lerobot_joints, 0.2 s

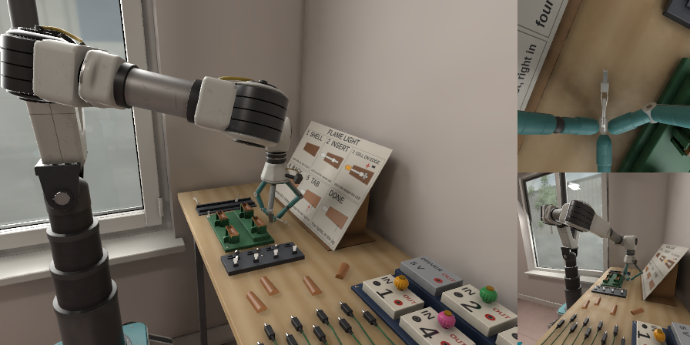R joints 81 31 -103 104 76 -74 -100, 548 -67 0, 0 0 -100, -100 7 0, 10, tips 0 -12 167, 10 6 167, -9 5 167. Torso joints 361. Base. Camera 169 -924 492, 34 88 -33, 93 -36 0
{"j1.pos": 80.6, "j2.pos": 30.8, "j3.pos": -102.9, "j4.pos": 103.8, "j5.pos": 75.5, "j6.pos": -74.4, "j7.pos": -99.7, "grip.pos": 6, "thumb_x.pos": 0.0, "thumb_y.pos": -12.1, "thumb_z.pos": 167.3, "index_x.pos": 9.8, "index_y.pos": 5.7, "index_z.pos": 167.3, "middle_x.pos": -8.7, "middle_y.pos": 5.4, "middle_z.pos": 167.0, "t1.pos": 361.5, "forward.pos": 0.0, "left.pos": 0.0, "turn_left.pos": 0.0}

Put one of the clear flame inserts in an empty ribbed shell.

{"j1.pos": 82.5, "j2.pos": 34.1, "j3.pos": -101.9, "j4.pos": 111.7, "j5.pos": 76.1, "j6.pos": -77.1, "j7.pos": -86.0, "grip.pos": 5, "thumb_x.pos": 0.0, "thumb_y.pos": -11.7, "thumb_z.pos": 167.6, "index_x.pos": 9.9, "index_y.pos": 5.5, "index_z.pos": 167.6, "middle_x.pos": -8.8, "middle_y.pos": 5.5, "middle_z.pos": 166.9, "t1.pos": 363.2, "forward.pos": 0.1, "left.pos": 0.2, "turn_left.pos": 0.0}
